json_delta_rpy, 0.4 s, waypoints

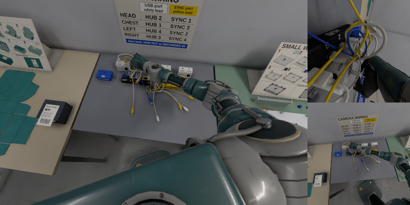R 698 -124 88, 83 -31 -46, 38 92 6, 4, tips 17 33 106, 18 61 108, 6 43 71, -10 40 64, -21 39 58. Base. Head -18 65. Camera 111 -22 740, 39 -13 -91, -31 -95 0

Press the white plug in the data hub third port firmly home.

{"arm": {"position": {"x": -1.6, "y": 0.0, "z": 13.2}, "rotation": {"roll": -0.2, "pitch": -0.3, "yaw": 0.0}, "grip": 0.39, "thumb": {"thumb_x": -2.5, "thumb_y": -23.2, "thumb_z": 8.1}, "index": {"index_x": -3.1, "index_y": 20.5, "index_z": 6.8}, "middle": {"middle_x": 0.0, "middle_y": 0.5, "middle_z": 2.3}, "ring": {"ring_x": 0.0, "ring_y": 0.0, "ring_z": 2.6}, "little": {"little_x": -0.1, "little_y": -0.1, "little_z": 1.6}}}
